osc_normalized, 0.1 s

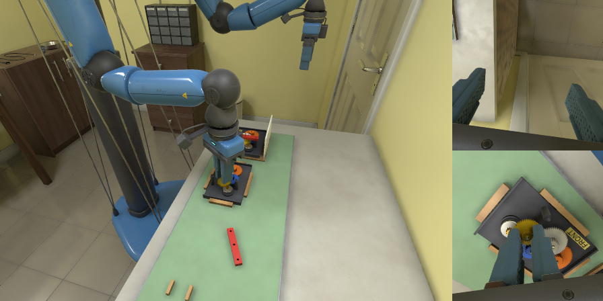R 476 -254 910, 0 0 -100, -85 53 0, 15. L 595 226 1061, 0 0 -100, 0 100 0, 94. Base. Camera 643 -655 1312, -30 74 -60, 93 36 -2

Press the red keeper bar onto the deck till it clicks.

[0.031, -0.061, 0.039, 0.000, 0.000, -0.049, 0.69, 0.000, 0.000, 0.000, 0.000, 0.000, 0.000, -1.00, 0.000, 0.000, 0.000]
